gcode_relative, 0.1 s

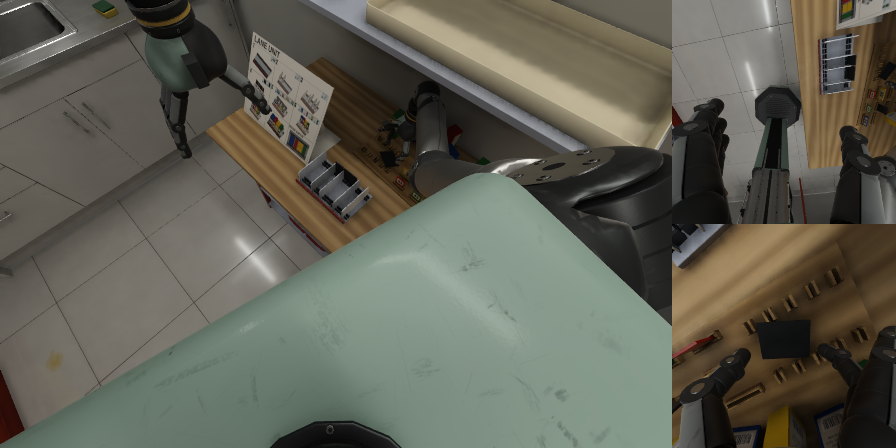R 540 -550 64, 5 23 -97, 96 -28 -1, 78, tips 0 -49 145, 23 101 130, 0 47 147, -23 102 129. L 484 -39 503, 0 0 -100, 0 -100 0, 126, tips 0 76 145, 23 -74 147, 0 -74 147, -23 -74 147. Base. Head -31 66. Camera 107 -34 820, 35 -21 -91, -52 -86 0

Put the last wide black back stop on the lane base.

T1 G91 G1 X0.1 Y-0.6 Z0.1 A0.0 B0.0 C0.0 S78.4
